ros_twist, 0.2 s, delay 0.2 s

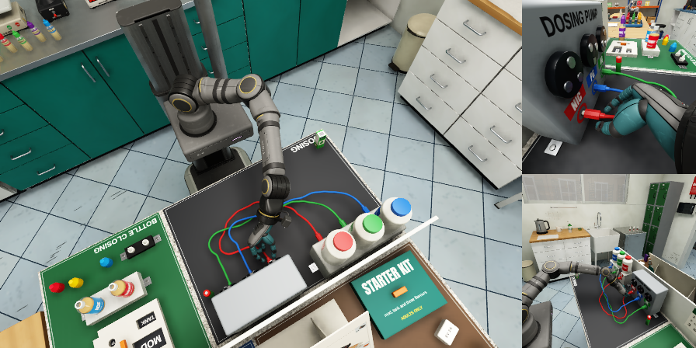R 660 18 51, 68 7 -73, -8 -98 -17, 11, tips 12 23 104, 13 56 105, 5 36 61. Base. Camera 814 -18 899, -43 14 -89, 43 90 -6

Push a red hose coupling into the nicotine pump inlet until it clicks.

twist: {linear: {x: -0.004, y: -0.004, z: 0.000}, angular: {x: 0.00, y: 0.00, z: 0.00}}
gripper: {position: 0.001}
thumb: {thumb_x: 0.001, thumb_y: 0.009, thumb_z: 0.000}
index: {index_x: 0.000, index_y: -0.021, index_z: 0.001}
middle: {middle_x: 0.000, middle_y: 0.000, middle_z: 0.000}
cmd_vel: {linear: {x: 0.000, y: 0.000}, angular: {z: 0.00}}
